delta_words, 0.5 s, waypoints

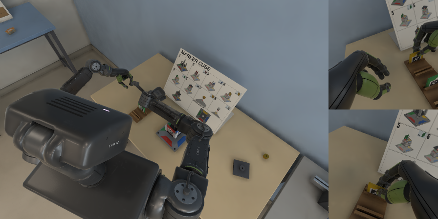R -66 840 636, -22 92 32, 73 -6 68, 0, tips 15 41 125, 23 55 126, 7 54 126, -10 41 63, -21 40 57. L -218 794 689, 31 92 -24, -71 6 -70, 13, tips 15 -33 124, 24 -61 126, 7 -61 125, -10 -40 66, -21 -39 59. Base. Camera 907, -1 84 55, 100 1 0

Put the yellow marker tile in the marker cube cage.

R right 7 up 53 near 11 ccw 10t502518493i499491496m499490495r500500495l501500496 L right 0t500501500i500499500m500499500r500500500l499500499 B500500500
